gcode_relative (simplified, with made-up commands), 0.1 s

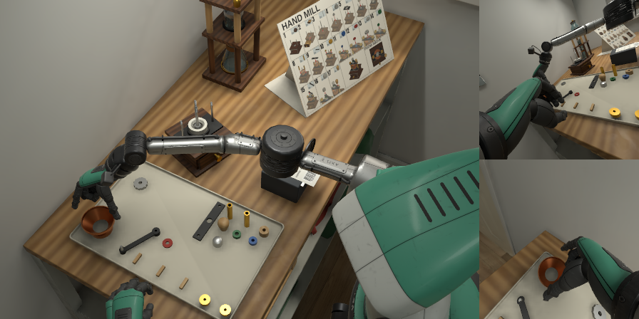R 781 -111 942, 1 34 -94, 100 -2 0, 68, tips 15 -10 124, 15 103 124, 6 43 74, -10 40 66, -22 39 59. L 564 85 968, 1 -55 -83, -41 76 -51, 16, tips 15 -32 124, 21 -62 125, 4 -62 125, -13 -63 122, -28 -65 109. Base. Camera 256 473 2004, 16 -61 -78, -97 -25 -1

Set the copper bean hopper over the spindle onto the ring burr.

T1 G91 G1 X0.0 Y0.0 Z0.0 A0.0 B0.0 C0.0 S68.0
T2 G91 G1 X0.0 Y0.0 Z0.0 A0.0 B0.0 C0.0 S15.7
